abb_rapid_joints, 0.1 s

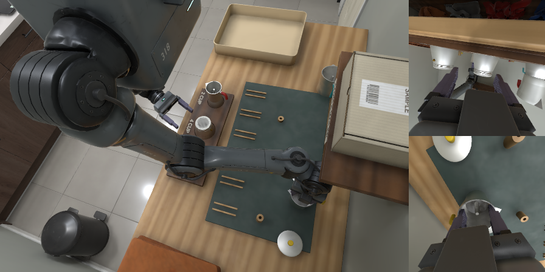R joints 10 -8 -16 69 27 -79 90, 466 -114 88, 1 0 -100, -99 16 -1, 52. L joints -43 -3 -42 37 59 68 -149, -50 65 74, 91 -32 -28, 33 94 0, 84. Torso joints 717. Base. Camera 325 -371 970, -26 38 -89, 93 33 -13
T_ROB_R: MoveAbsJ [10.0,-8.2,-16.2,68.8,27.2,-79.2,89.9], vmax, fine, tool0;
T_ROB_R: g_MoveTo 52.0;
T_ROB_L: MoveAbsJ [-43.4,-2.8,-42.0,36.8,59.0,68.4,-148.8], vmax, fine, tool0;
T_ROB_L: g_MoveTo 83.8;
Set_torso [717.0];
Set_base [0.0,0.0,0.0];

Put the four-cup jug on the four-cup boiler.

T_ROB_R: MoveAbsJ [3.1,-3.8,-22.5,81.4,27.6,-82.1,85.9], vmax, fine, tool0;
T_ROB_R: g_MoveTo 55.9;
T_ROB_L: MoveAbsJ [-43.3,1.7,-47.6,42.4,62.0,61.6,-146.6], vmax, fine, tool0;
T_ROB_L: g_MoveTo 93.9;
Set_base [0.0,0.2,0.0];
